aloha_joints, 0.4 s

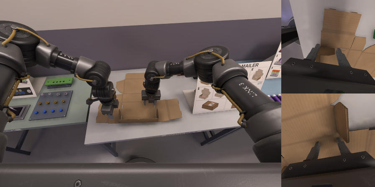R joints 81 3 -117 75 -61 -2 -17, 521 -62 15, 1 0 -100, 2 -100 0, 55. L joints 93 19 -122 116 -61 -10 89, 421 157 89, 0 0 -100, 100 -7 0, 55. Torso joints 851. Base. Head 0 54. Camera 119 -1 687, 58 0 -81, 0 -100 0
[1.625, 0.333, -2.127, 2.018, -1.057, -0.175, 1.549, 0.50, 1.415, 0.044, -2.051, 1.306, -1.064, -0.032, -0.299, 0.50, 0.851, 0.000, 0.000, 0.000, 0.000, 0.951]

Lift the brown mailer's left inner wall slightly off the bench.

[1.670, 0.387, -2.193, 1.994, -0.992, -0.140, 0.979, 0.50, 1.395, 0.033, -2.062, 1.273, -1.047, -0.028, -0.318, 0.50, 0.852, 0.000, 0.000, 0.000, 0.000, 0.950]
